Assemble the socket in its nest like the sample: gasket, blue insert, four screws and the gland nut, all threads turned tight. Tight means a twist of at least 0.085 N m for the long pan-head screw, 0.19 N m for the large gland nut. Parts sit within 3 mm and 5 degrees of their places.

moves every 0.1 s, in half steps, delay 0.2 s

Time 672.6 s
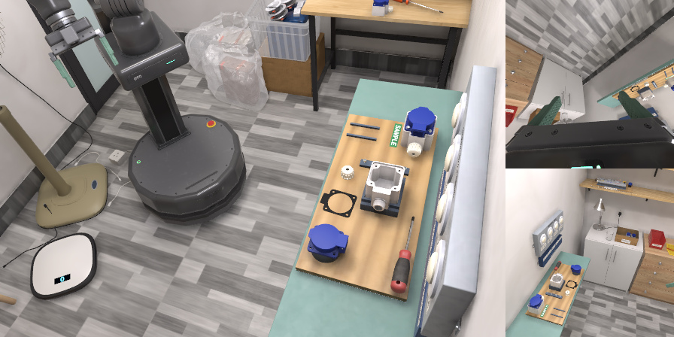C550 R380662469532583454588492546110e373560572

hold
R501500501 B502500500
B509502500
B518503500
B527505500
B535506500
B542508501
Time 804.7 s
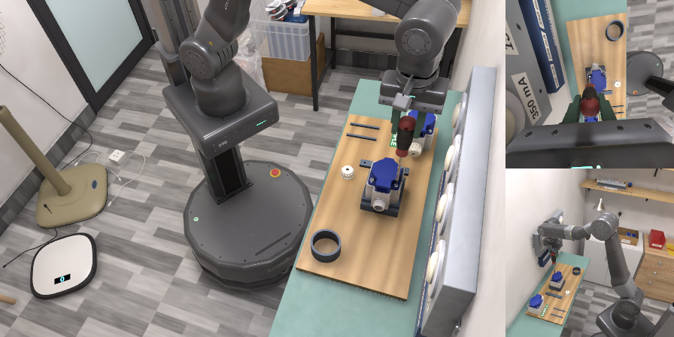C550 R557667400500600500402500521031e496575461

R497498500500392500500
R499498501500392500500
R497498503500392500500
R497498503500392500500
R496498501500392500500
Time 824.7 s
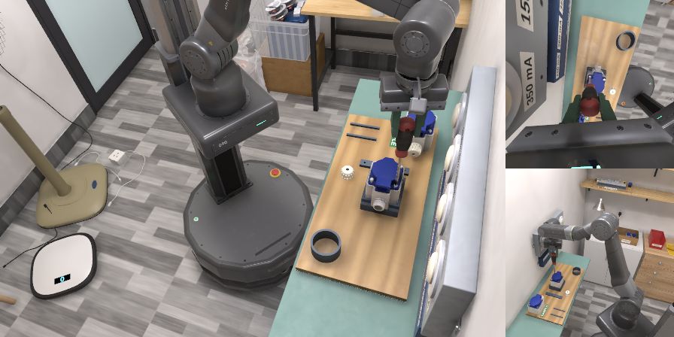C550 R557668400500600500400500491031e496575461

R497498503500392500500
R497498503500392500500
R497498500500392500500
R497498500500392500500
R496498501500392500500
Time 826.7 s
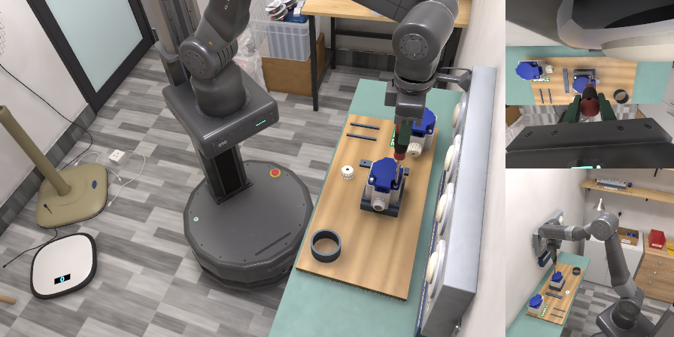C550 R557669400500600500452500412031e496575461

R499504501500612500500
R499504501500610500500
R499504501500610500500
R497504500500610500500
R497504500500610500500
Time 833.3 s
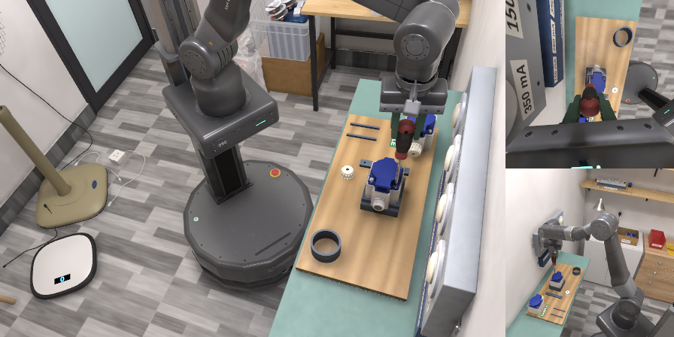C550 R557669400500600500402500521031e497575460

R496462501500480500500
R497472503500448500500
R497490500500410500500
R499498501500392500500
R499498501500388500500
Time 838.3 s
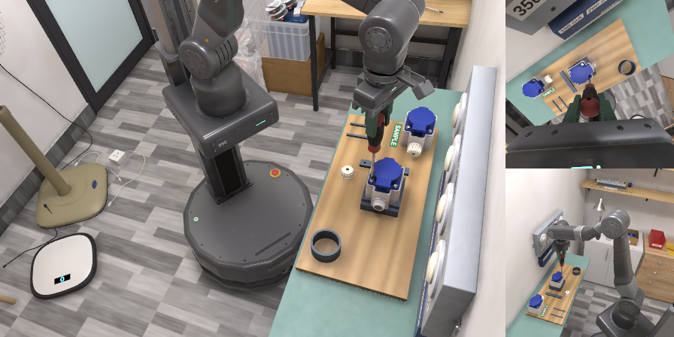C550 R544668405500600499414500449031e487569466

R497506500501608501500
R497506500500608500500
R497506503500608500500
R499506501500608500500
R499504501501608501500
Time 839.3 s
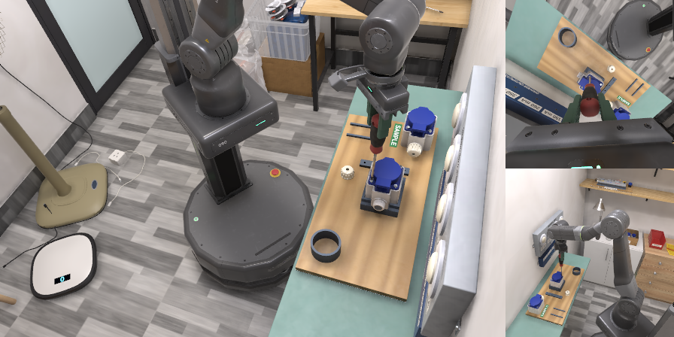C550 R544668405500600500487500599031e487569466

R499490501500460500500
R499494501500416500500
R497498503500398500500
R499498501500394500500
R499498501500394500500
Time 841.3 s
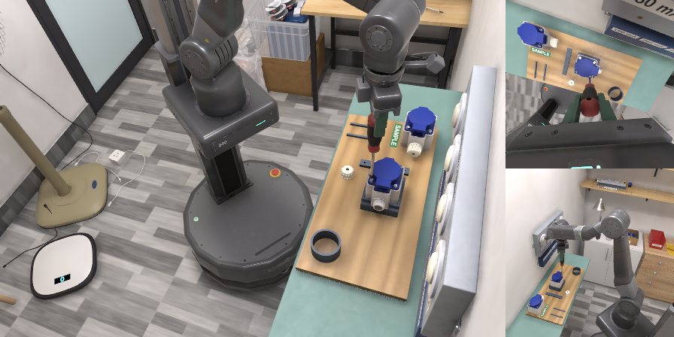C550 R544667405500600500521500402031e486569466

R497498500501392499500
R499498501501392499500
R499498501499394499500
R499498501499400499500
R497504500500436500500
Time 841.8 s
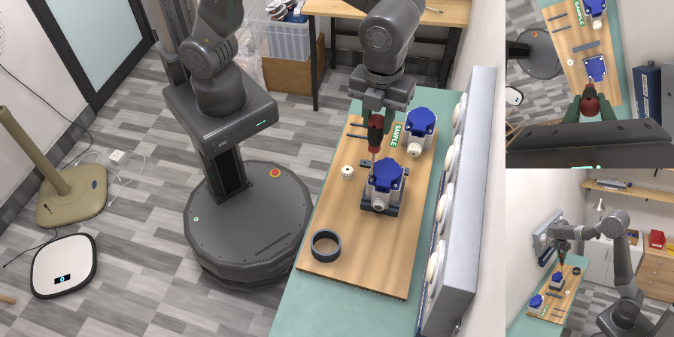C550 R544667405500600501594500465031e486569466

R497510500
R499508501
R497504503
hold
hold
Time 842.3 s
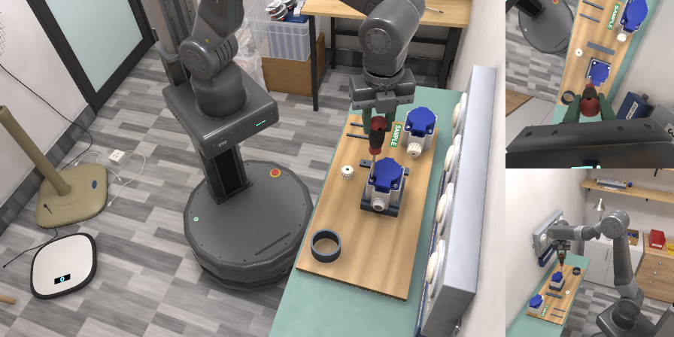C550 R544668405500600500600500502031e487569466

R497504503500544500500
R497504503500588500500
R497504503500608500500
R499504501500610500500
R499504501500610500500
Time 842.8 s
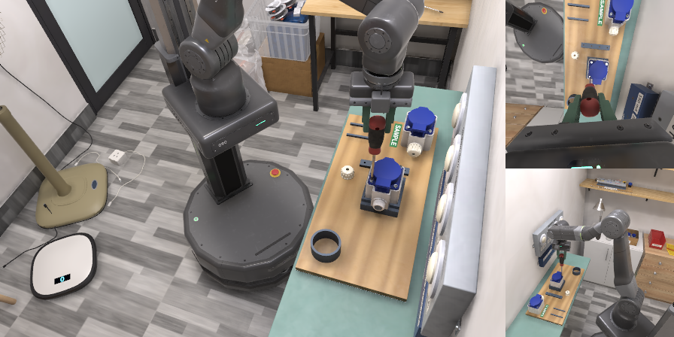C550 R544668405500600500593500462031e487569466

R499504501500610500500
R499504501500610500500
R499504501500608500500
R499504501500608500500
R499504501500610500500
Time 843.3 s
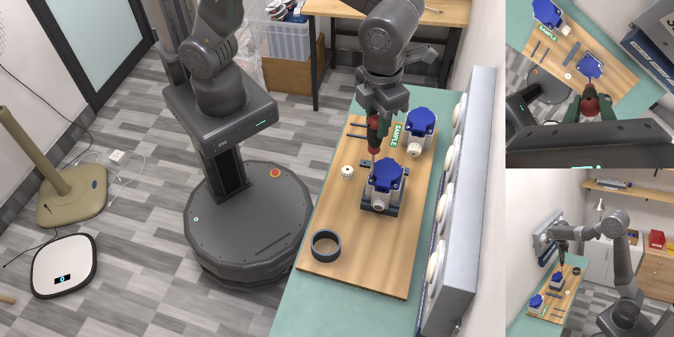C550 R544668405500600500518500402031e487569466

R499504501500610500500
R499504501500610500500
R499504501500610500500
R497504503500610500500
R496504501500610500500
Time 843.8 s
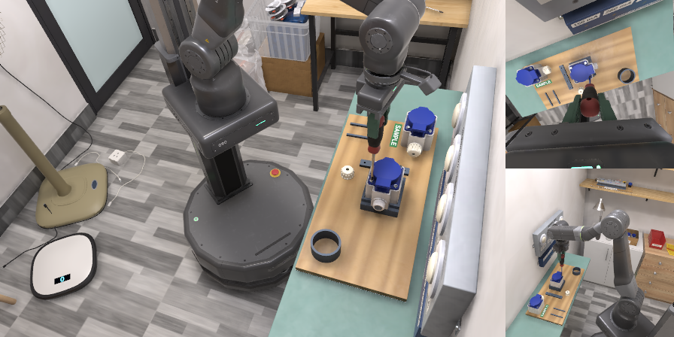C550 R544668405500600500427500432031e487569466

R497504500500608500500
R497504500500608500500
R499504501500610500500
R499504501500610500500
R497504500500610500500
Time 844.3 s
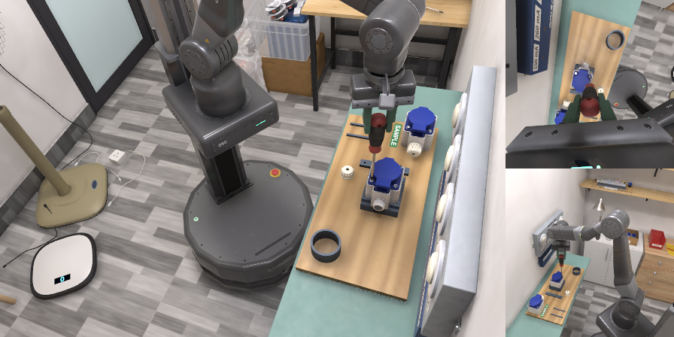C550 R544668405500600500403500524031e487570466

R496504501500610500500
R496504501500610500500
R497504503500610500500
R499502501500602500500
R499496501500564500500
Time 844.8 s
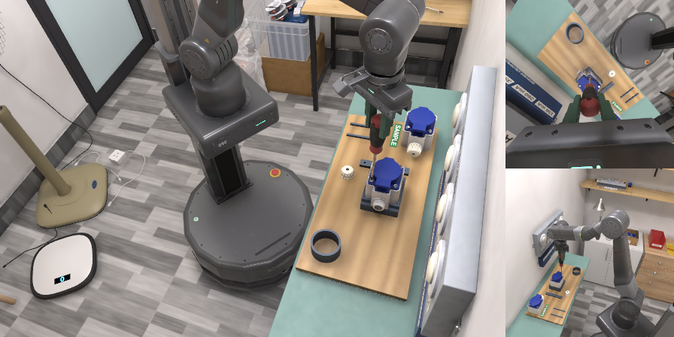C550 R544668405500600500468500595031e487570466

R496490501500518500500
R496490501500462500500
R499494501500416500500
R500498503500396500500
R499498501500394500500
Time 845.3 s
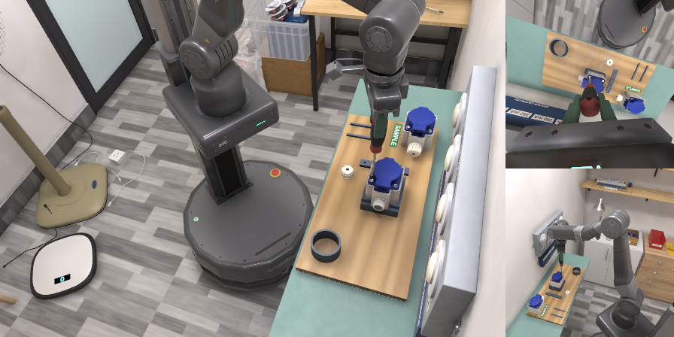C550 R544667405500600500484500599031e487569466

R499498501500394500500
R499498501500394500500
R497498503500392500500
R497498503500392500500
R497498503501394501500
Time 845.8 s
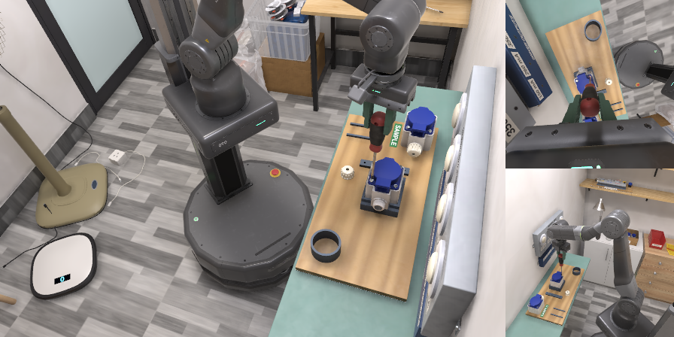C550 R544667405500600499409500541031e487569466

R497498503501394501500
R499498501500392500500
R497498500500392500500
R496498501500392500500
R496498501500392500500
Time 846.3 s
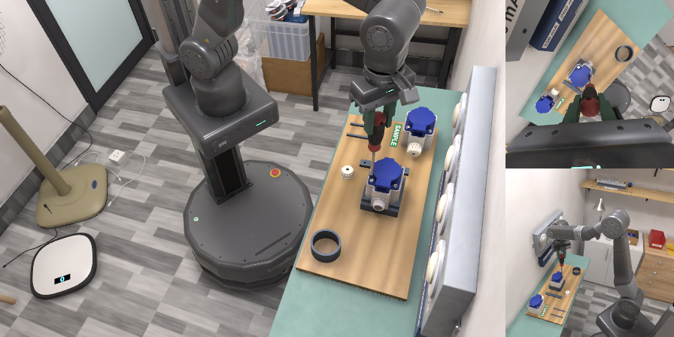C550 R544667405500600500416500445031e487569466

R497498503500394500500
R499498501500394500500
R499498501500392500500
R497498500500392500500
R496498501500392500500
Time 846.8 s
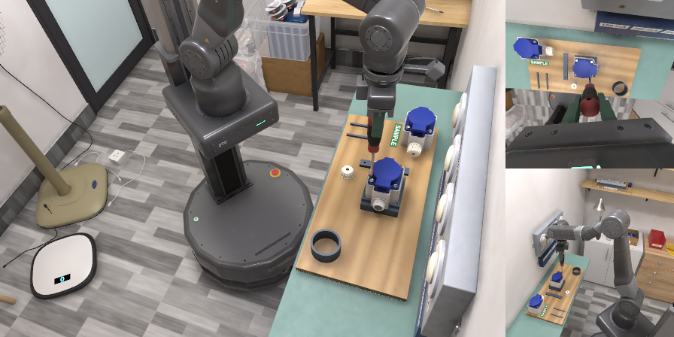C550 R544667405500600500501500400031e486569466

R497498500500394500500
R499498501500394500500
R499498501500392500500
R497498500500392500500
R497498500500400500500
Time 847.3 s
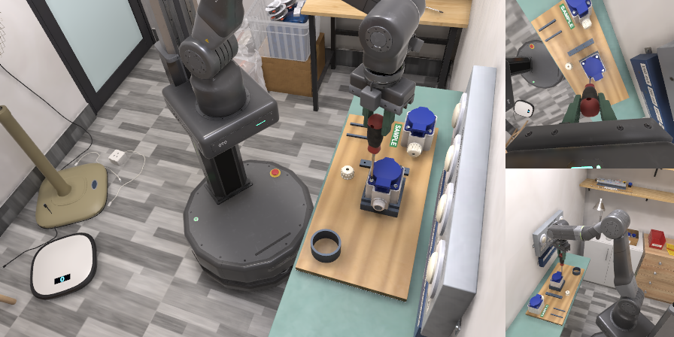C550 R544667405500600500585500447031e487569466

R499504501501438499500
R497510503501478499500
R496508501500496500500
R497504503
hold
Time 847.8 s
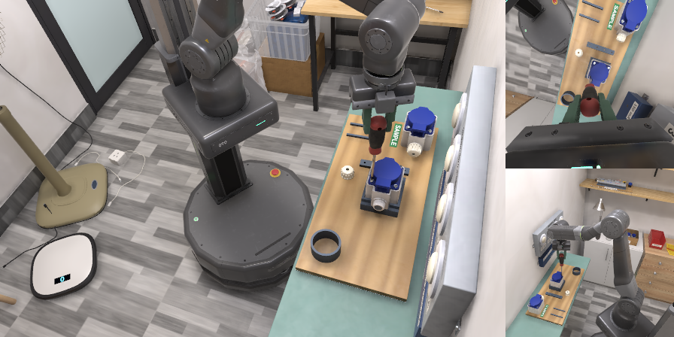C550 R544668405500600500600500502031e487569466

hold
R499504501500546500500
R497504503500590500500
R497504503500606500500
R499504501500608500500
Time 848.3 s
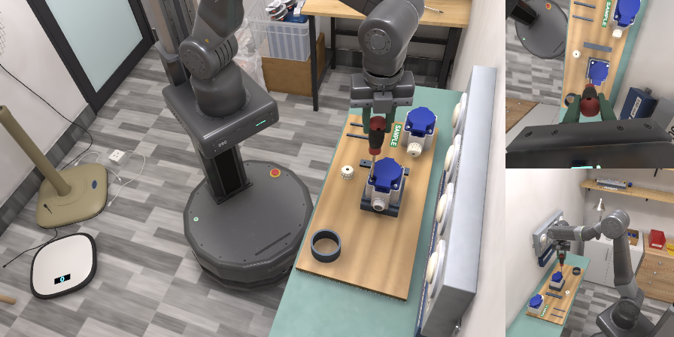C550 R544668405500600500596500471031e487569466

R499504501500610500500
R499504501500610500500
R497504503500610500500
R499504501500610500500
R499504501500610500500
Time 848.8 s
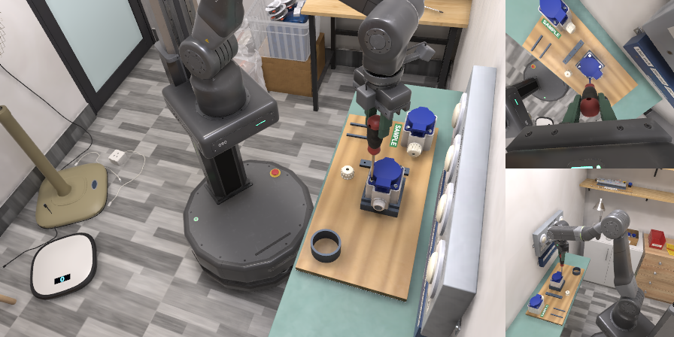C550 R544669405500600500528499404031e487569466

R499504501500608500500
R497504500500608500500
R497504500501610499500
R497504500501610499500
R499504501500610500500
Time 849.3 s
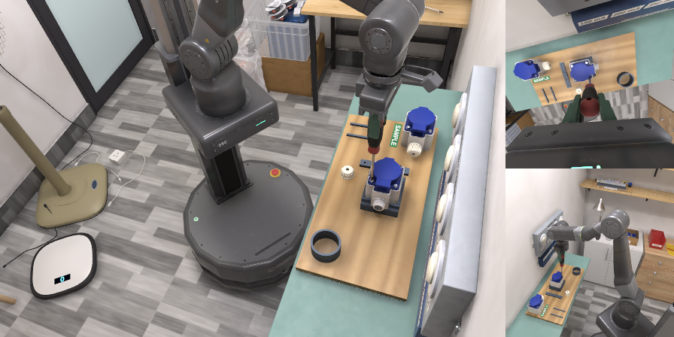C550 R544669405500600500434500425031e487569466

R499504501500610500500
R499504501500610500500
R499504501500610500500
R499504501500608500500
R497504500500608500500
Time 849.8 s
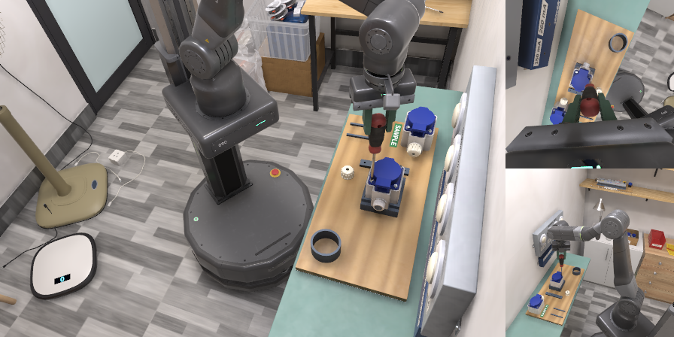C550 R544669405500600499401500515031e487570466

R496504501501610499500
R496504501501610499500
R497504503500610500500
R499504501500610500500
R499502501500602500500
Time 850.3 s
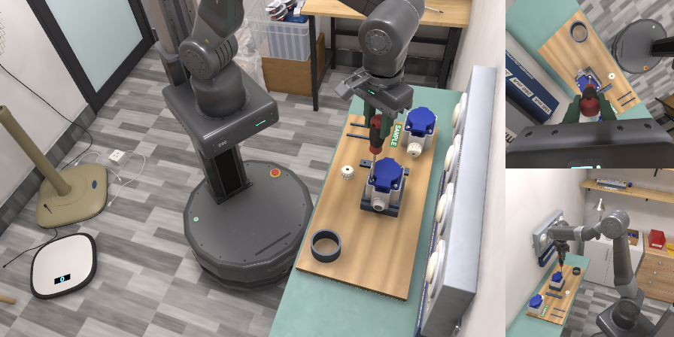C550 R544669405500600500459500591031e487570465

R499496501500564500500
R499490501500518500500
R497490503500462500500
R497494503500418500500
R499498501500396500500
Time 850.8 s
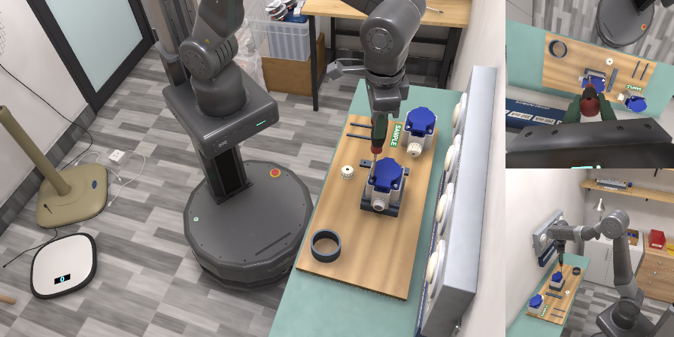C550 R544668405500600500493500600031e487569466

R499498501500392500500
R499498501500394500500
R499498501500394500500
R496498501500392500500
R496498501500392500500
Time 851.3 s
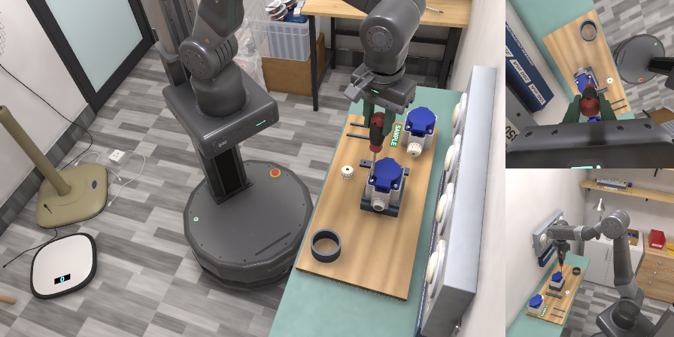C550 R544668405500600499413500550031e487569466

R497498503501394501500
R499498501501394501500
R499498501500392500500
R497498503500392500500
R497498503500392500500
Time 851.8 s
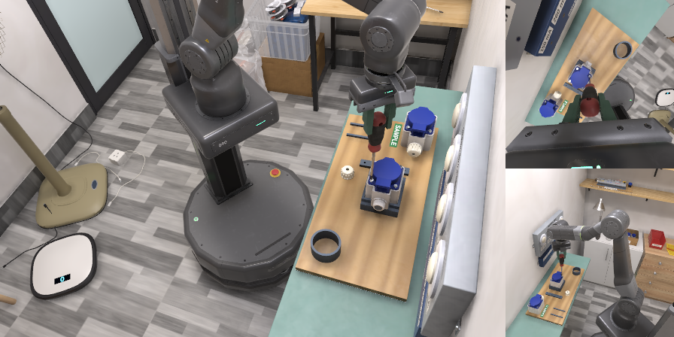C550 R544668405500600500411500454031e487569466

R497498500500392500500
R497498500500394500500
R497498503500394500500
R497498503500392500500
R496498501500392500500
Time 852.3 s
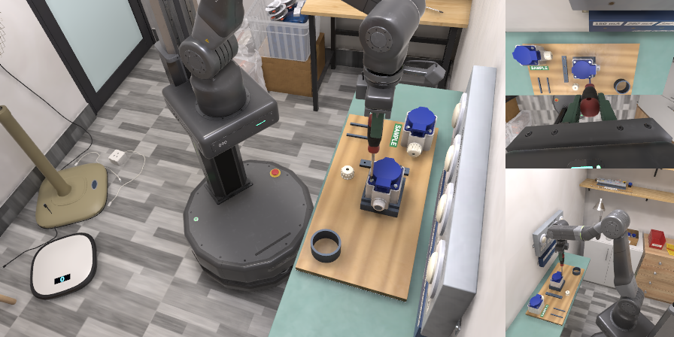C550 R544668405500600500491500400031e487569466

R497498500500394500500
R497498500500394500500
R499498501500392500500
R499498501500392500500
R499498501500392500500
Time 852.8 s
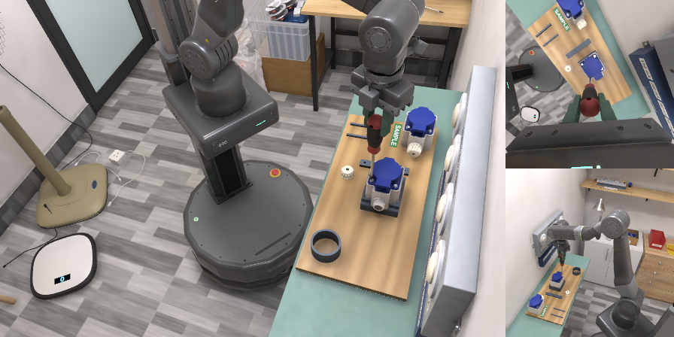C550 R544668405500600500579500439031e487569466

R497498500500400500500
R497504500500438500500
R497510500501478499500
R497508503
R497504503500500500500
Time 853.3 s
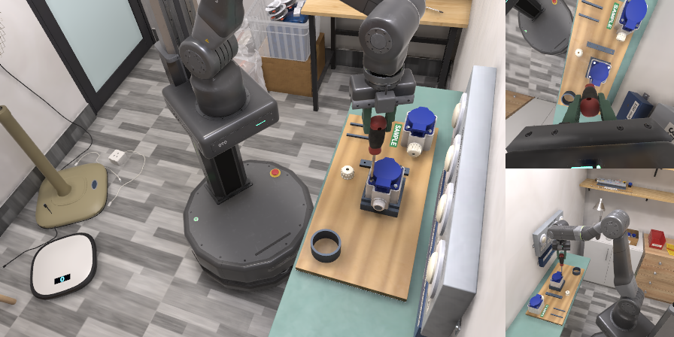C550 R544669405500600500600500502031e487570465

hold
hold
R499504501500544500500
R497504503500590500500
R497504503500608500500
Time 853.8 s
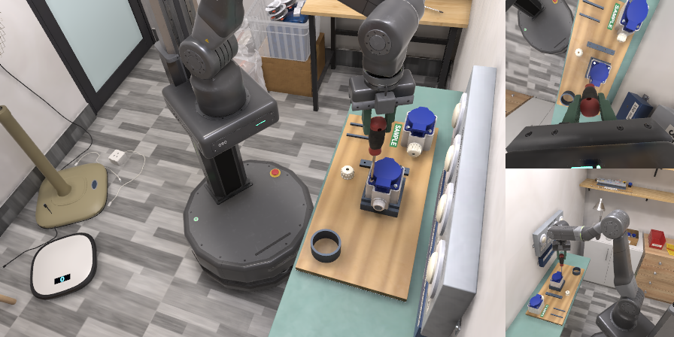C550 R544669405500600500600500490031e487569465

R497504503500608500500
R499504501500610500500
R499504501500610500500
R499504501500610500500
R499504501500610500500
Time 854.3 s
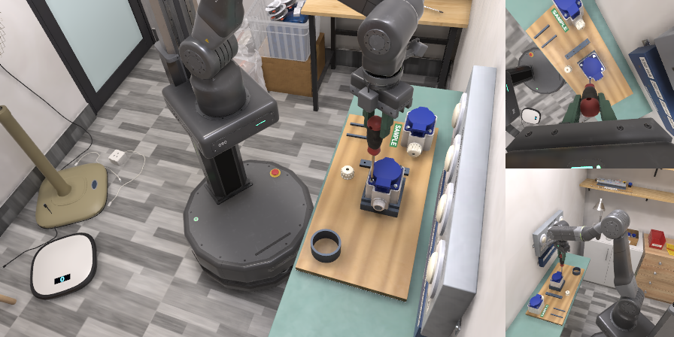C550 R544669405500600500546500411031e487569466

R499504501500608500500
R499504501500608500500
R499504501500610500500
R499504501500610500500
R499504501500610500500
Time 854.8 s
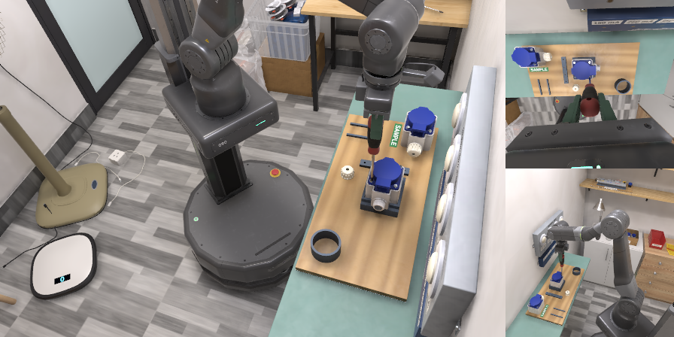C550 R544669405500600499451500413031e487569466

R499504501500610500500
R497504500501610499500
R497504500501610499500
R499504501500610500500
R499504501500608500500
